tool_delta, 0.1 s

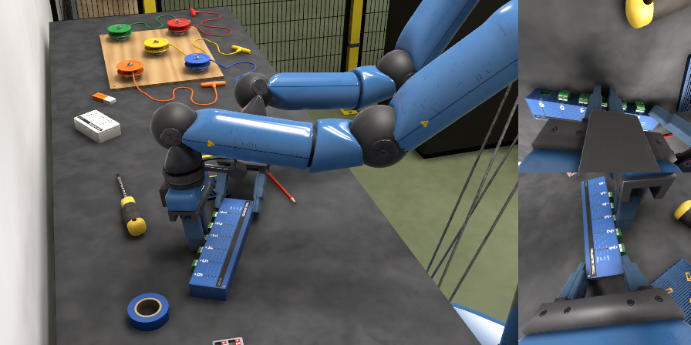R -38 693 957, -13 71 -69, -98 0 18, 60. L -104 700 866, 12 99 -2, 18 0 98, 15. Base. Camera 1565, 0 54 84, 100 0 0

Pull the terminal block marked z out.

R498496502504500498490 L509500497501503503485 B500500500
